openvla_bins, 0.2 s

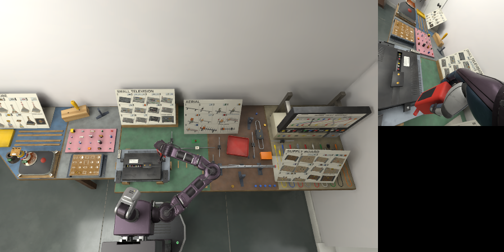R -181 154 1504, 5 40 92, -72 -62 31, 36, tips 12 15 105, 17 64 105, 3 64 105, -11 64 102, -23 59 92. Base. Camera 2472, 1 -43 -90

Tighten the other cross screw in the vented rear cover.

128 129 129 128 128 128 65 128 128 128 128 128 128 128 128 128 128 128 128 128 128 128 128 128 128
